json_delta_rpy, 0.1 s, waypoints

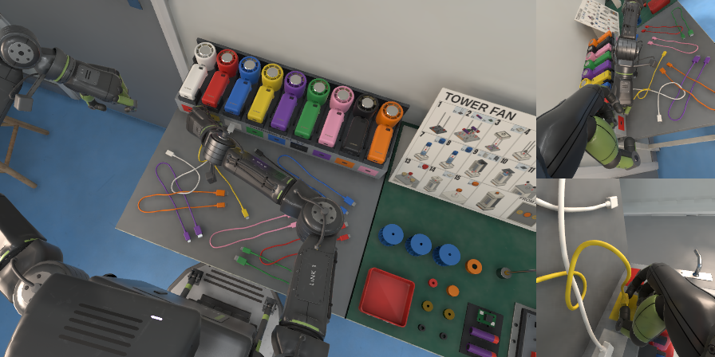R 568 189 32, 73 -1 -68, -2 100 -3, 4, tips 16 33 106, 18 61 108, 6 45 62, -10 43 56, -22 42 51. L 431 339 221, 1 -1 -100, -28 96 -1, 26, tips 16 -18 107, 16 -76 108, 6 -43 74, -10 -40 66, -22 -39 60. Base. Camera 167 -133 951, 30 10 -95, 35 -94 1

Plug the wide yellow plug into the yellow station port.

{"right": {"position": {"x": 6.9, "y": -2.8, "z": -0.8}, "rotation": {"roll": 1.3, "pitch": 0.0, "yaw": -0.2}, "grip": 0.00, "thumb": {"thumb_x": 2.1, "thumb_y": 17.1, "thumb_z": -9.2}, "index": {"index_x": 3.8, "index_y": -18.1, "index_z": -11.9}, "middle": {"middle_x": 0.0, "middle_y": 0.9, "middle_z": -0.4}, "ring": {"ring_x": -0.1, "ring_y": 0.1, "ring_z": -0.2}, "little": {"little_x": -0.3, "little_y": -0.1, "little_z": 0.4}}, "left": {"position": {"x": 0.1, "y": 0.4, "z": 0.0}, "rotation": {"roll": 0.1, "pitch": 0.0, "yaw": 0.1}, "thumb": {"thumb_x": 0.5, "thumb_y": -0.1, "thumb_z": 0.7}, "index": {"index_x": 0.0, "index_y": -0.1, "index_z": 0.0}, "middle": {"middle_x": 0.0, "middle_y": 0.0, "middle_z": 0.1}, "little": {"little_x": 0.2, "little_y": 0.0, "little_z": -0.3}}, "base": {"forward": 0.7, "left": 0.0, "turn_left": 0.0}}
